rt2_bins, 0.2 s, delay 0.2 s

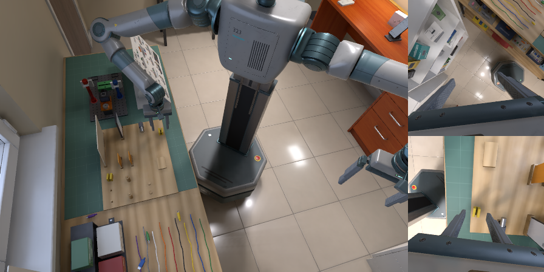R 348 -304 827, 0 -1 -100, 64 -77 0, 62. L 433 533 1218, 0 0 -100, 0 -100 0, 128. Base. Camera 930 214 1928, -49 -23 -84, -48 87 5

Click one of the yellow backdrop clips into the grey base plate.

0 128 128 128 128 128 128 131 128 128 128 128 128 128 0 128 128 128
